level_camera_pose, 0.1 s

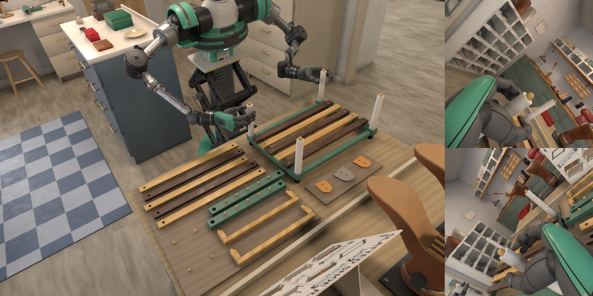R 33 667 996, 91 0 42, 42 2 -91, 42, tips 15 18 124, 24 75 125, 7 75 125, -10 40 66, -22 39 60. L 373 669 1194, 27 1 -96, -96 1 -27, 41, tips 15 -19 124, 24 -75 125, 6 -75 125, -10 -40 66, -21 -39 60. Base. Camera 839, -7 65 76, 99 11 0
R508667499591500542542502409042t500500500i500500500m500500500r500500500l500500500 L593667549527501404404501473041t500500500i500500500m500500500r500500500l500500500 B500500500

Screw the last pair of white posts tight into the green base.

L593667548527501404404501473026t501489500i498508500m498507501
